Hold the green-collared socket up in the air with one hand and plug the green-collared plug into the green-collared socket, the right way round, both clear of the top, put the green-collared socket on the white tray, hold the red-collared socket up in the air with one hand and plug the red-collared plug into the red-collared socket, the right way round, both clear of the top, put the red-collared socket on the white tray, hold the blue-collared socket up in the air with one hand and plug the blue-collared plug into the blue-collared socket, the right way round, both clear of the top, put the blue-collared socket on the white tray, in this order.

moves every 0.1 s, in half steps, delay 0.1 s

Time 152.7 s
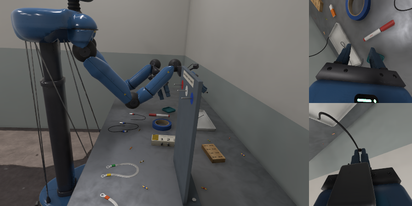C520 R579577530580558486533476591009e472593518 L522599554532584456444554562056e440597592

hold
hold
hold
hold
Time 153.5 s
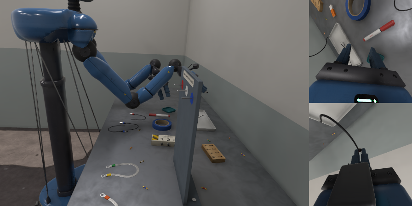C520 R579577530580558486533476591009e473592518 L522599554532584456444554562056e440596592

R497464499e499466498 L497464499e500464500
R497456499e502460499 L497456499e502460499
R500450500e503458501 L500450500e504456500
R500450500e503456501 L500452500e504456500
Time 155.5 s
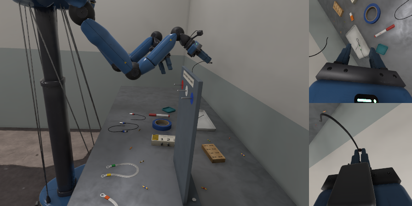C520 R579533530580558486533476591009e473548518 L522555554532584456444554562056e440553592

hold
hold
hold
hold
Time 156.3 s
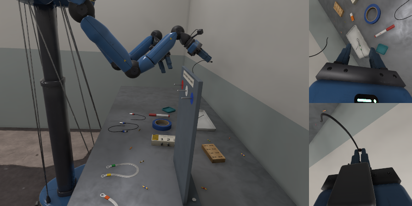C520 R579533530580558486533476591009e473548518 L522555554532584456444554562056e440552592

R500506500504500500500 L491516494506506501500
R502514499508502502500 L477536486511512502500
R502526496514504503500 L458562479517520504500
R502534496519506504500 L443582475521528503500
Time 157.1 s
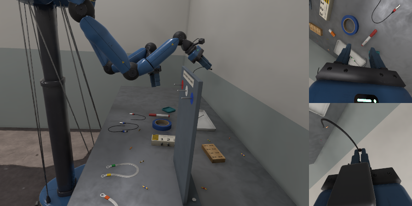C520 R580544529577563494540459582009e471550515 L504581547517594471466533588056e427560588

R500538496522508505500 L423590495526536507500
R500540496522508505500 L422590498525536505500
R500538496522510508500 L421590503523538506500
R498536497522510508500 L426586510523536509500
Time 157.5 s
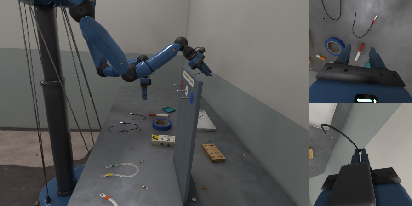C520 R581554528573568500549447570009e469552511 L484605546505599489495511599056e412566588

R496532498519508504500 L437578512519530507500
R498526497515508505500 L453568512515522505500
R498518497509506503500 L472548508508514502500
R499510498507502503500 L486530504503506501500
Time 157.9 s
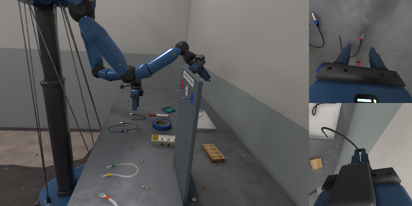C520 R580560527571570504554441560009e468553510 L474619549500600500513500599056e405568590

L494514502
R500500500
L500498500500500500500
hold
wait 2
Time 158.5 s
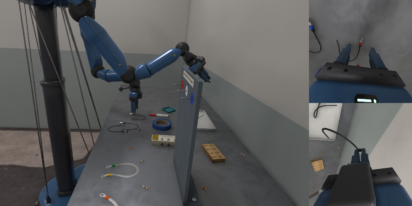C520 R580561527571571505555441559009e468554509 L473621549500600500514500599056e405568591

L497514499500496500472
L496526498500494500500
L496528498500496500500
L497524499
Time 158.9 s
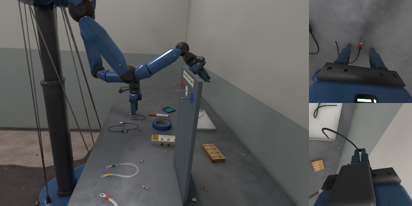C520 R580561527571571505555441559009e468554509 L472626549500600500511500599042e404568591

L498520501
L500516500
hold
hold
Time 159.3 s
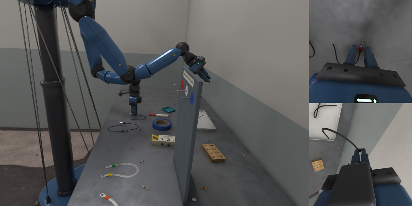C520 R580560527571571505555441559009e468554509 L472629549500600500511500599027e404568591

L500502500500500500473
hold
hold
hold
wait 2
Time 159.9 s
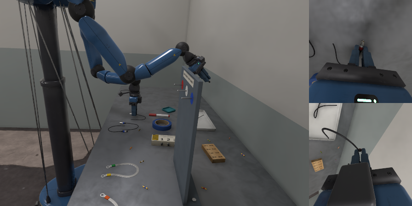C520 R580561527571571505555441559009e468554509 L472629549500600500511500599009e404568591

hold
hold
R497504509511506502500 L502480503
R494510520524512504500 L509458511504504495500
R488516536537520509500 L525440539516516485500
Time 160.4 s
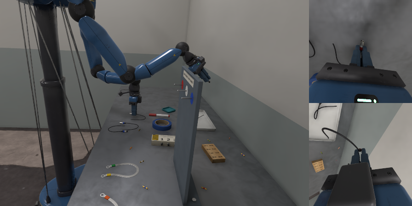C520 R580561529570571507557438554009e467554510 L473626549501600500511500599009e404568591

R481522548550526515500 L538430570528528477500
R477522553558530520500 L545436595538536473500
R475522554557530522500 L548448607548540471500
R475522554555532526500 L544452609556542476500
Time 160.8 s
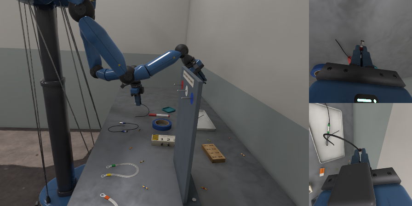C520 R576566539564574521572433514009e466555510 L482612566520596520531474592009e400569594

R474520552555532529500 L539450608561542480500
R473516551555532529500 L533446607564540485500
R470514550552532533500 L530440602568538492500
R468512549550532537500 L526432595572536497500
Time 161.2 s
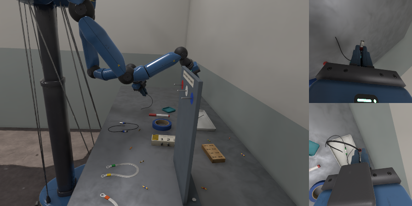C520 R570570551555574537583453470009e465555511 L490601589543575549549434557009e394570598

R468512549548534538500 L523426590577534501500
R467510548548534541500 L522422581580530506500
R468508547546532542500 L521420572580524510500
R467506545544530543500 L520418561581520514500
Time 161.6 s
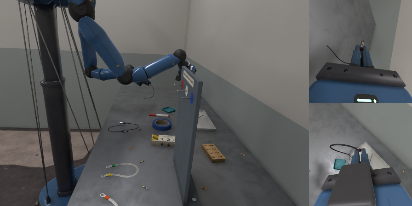C520 R563573562545573552579496438009e463556512 L495585608557542571559419500009e390570600

R466506543542530547500 L521418551584518520500
R465502542541530549500 L519422540586514523500
R465500542540530550500 L521428529587512527500
R464500540536530553500 L525436520586508530500
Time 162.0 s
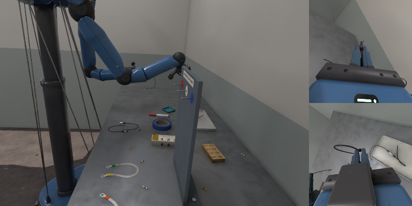C520 R555574572533568566555543428009e462557512 L499568619563503578567447448009e388570601

R463498538535528554500 L528446510586504533500
R463496536533526555500 L532458501585502536500
R465494534531526559500 L537470495584500538500
R464492533529526560500 L540484488584498541500
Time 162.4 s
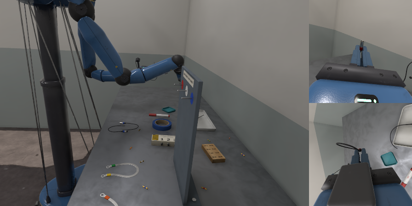C520 R547573580522560577514576436009e460558512 L506557621568472567572507430009e389570601

R464490533527524561500 L541496486581496541500
R463488531526522562500 L540510484579494542500
R464488528524520563500 L543522482579492544500
R465488527524520563500 L544532479576492544500
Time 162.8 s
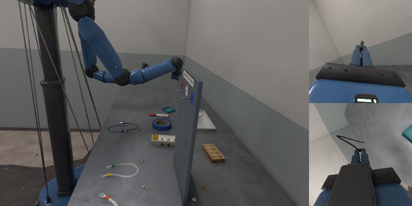C520 R539571588510551585465582455009e459558513 L515557618578459548561567458009e392570601

R466486524521518562500 L541540476573494543500
R470486520517514556500 L538542473565494539500
R476488515513510546500 L532538472553496530500
R483492511510506534500 L522526471534498519500
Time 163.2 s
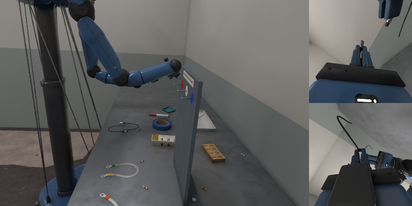C520 R532568593501540592427563473009e458559513 L525565612588463531538593505009e396570601

R490496507506504520500 L513516475515498509500
R495496503501502509500 L507506486505500504500
hold
R500498500500500500500
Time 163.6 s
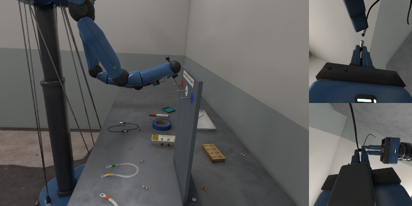C520 R531567594498537593418553477009e457559513 L527569608590466527531594516009e397570601

hold
hold
hold
L499498498
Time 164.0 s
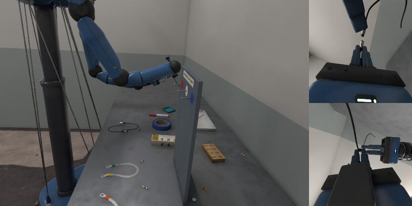C520 R531567594498537593418553477009e457559513 L527569608590466527531594516009e397570601

hold
hold
hold
hold
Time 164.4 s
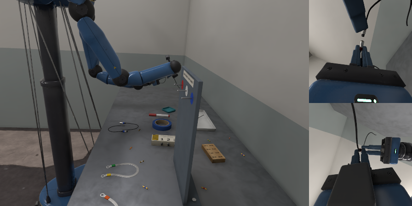C520 R531567594498537593418553477009e457559513 L527568608590465527531594516009e397570601

hold
hold
hold
hold
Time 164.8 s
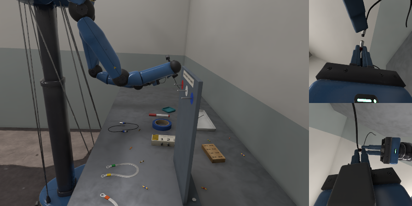C520 R531567594498537593419553477009e457559513 L527568608590465527531594516009e397570601

hold
hold
L504496500497498514500
L508494495493496526500
L506496487495500518500
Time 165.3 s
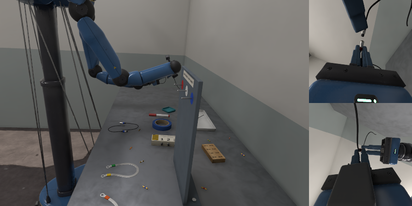C520 R531567594498537593418553477009e457559513 L528568608592472529524596515009e396570601

L503500486
L502500492
R500500500 L502500496
L501500497
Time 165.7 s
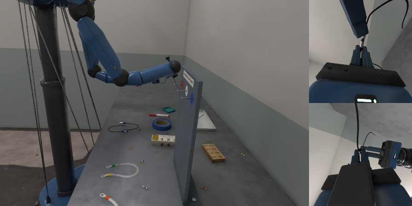C520 R531567594498537593419553477009e457559513 L529568606593477529519597513009e396570600

L501498497
hold
L501498497
hold
L502500496
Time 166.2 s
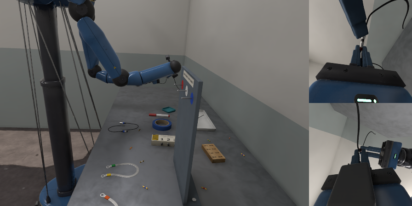C520 R531567594498537593419553477009e457559513 L529568605593477529519597513009e396570600

L503500493
L503500491
hold
hold
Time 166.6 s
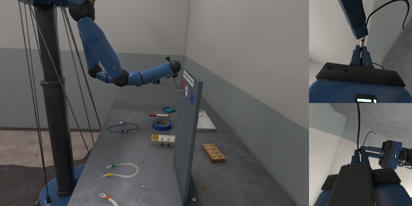C520 R531567593498537593418553477009e457559513 L529568604593477530520597513009e397570600

L501498494
hold
L501498494499500503500
L503500493498500511500
L503502491495502515500
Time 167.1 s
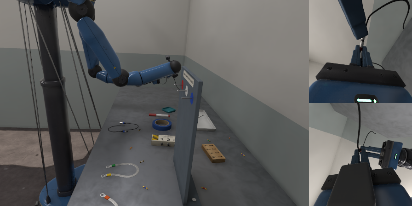C520 R531567593499537593418553478009e457559513 L529568604593479531517598513009e396570600

L504502488497502509500
L502500489500502500500
L503500491504504488500
L503500491508504476500
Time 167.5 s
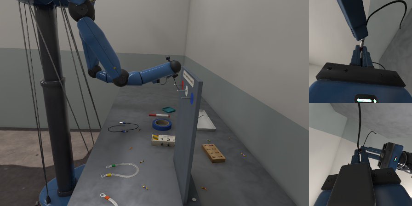C520 R531568593499537593418553477009e457559513 L530568604593483531514598511009e397570600

L503500491510504472500
L504500488508506478500
L505500485
L504500488500502507500
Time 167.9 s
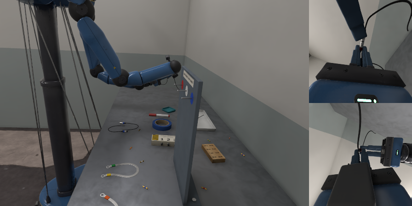C520 R531568593499537593418553477009e457559513 L530568603590466528531594516009e401569599

L502500489496500519500
L500500496496502517500
L496498505
L496500512
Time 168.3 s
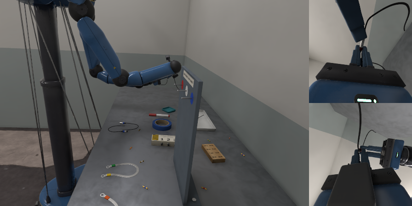C520 R531567593499537593418553477009e457559513 L530568603592475529522597514009e398570600

L497500514
L496500512
L497500507498498501500
hold
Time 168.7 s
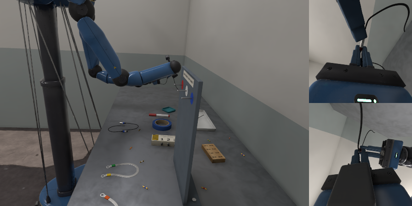C520 R530568595497536593419553477009e457559513 L529568604593475528522597514009e397570600

L498498504
hold
hold
hold
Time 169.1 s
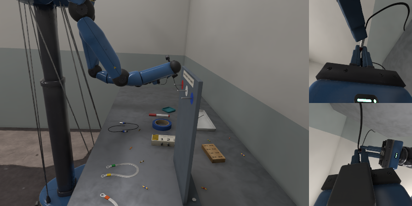C520 R530567594497536593419553477009e457559513 L529568604593476528521597513009e397570600

hold
hold
hold
L500500500500500500500
hold
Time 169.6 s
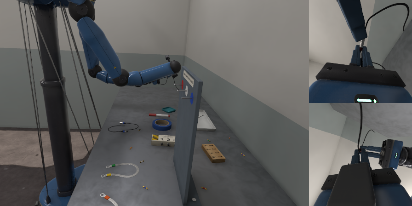C520 R530567594497536593419553477009e457559513 L529568604593476528521597513009e397570600

hold
hold
hold
L500500500500500500500
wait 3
L498500501500500500523
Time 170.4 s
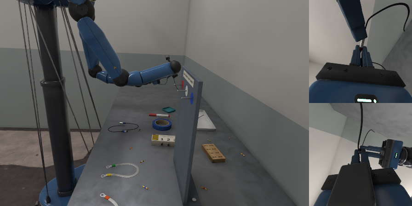C520 R531568594498537593418553477009e457559513 L530568604593476528521597513009e397570600

hold
hold
hold
L500498500
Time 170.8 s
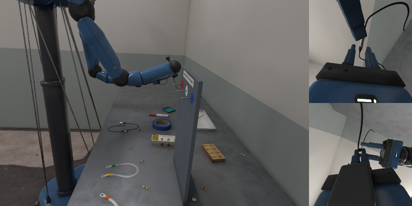C520 R531567594498537593419553477009e457559513 L529568604593476528521597513032e397570600

hold
L494500502499498498500
L480502506496496498500
L465506513487494494500
L454506528468490487500
